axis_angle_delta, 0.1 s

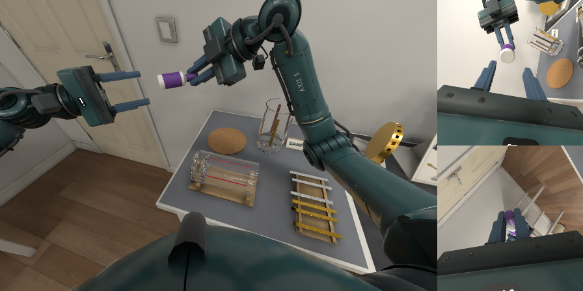R 501 -7 315, 40 71 -58, -67 -19 -71, 16. L 471 119 305, 28 -96 -1, -18 -5 -98, 50. Base. Head -8 45. Camera 110 -11 464, 70 -10 -71, -14 -99 0

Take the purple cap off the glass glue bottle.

right position: 0.0 0.0 0.0; rotation: 0.80 -0.58 -0.17 0.1; gripper: 0.0
left position: 0.0 0.0 0.0
base: -0.3 0.4 -1.2
head: 0.1 -0.1
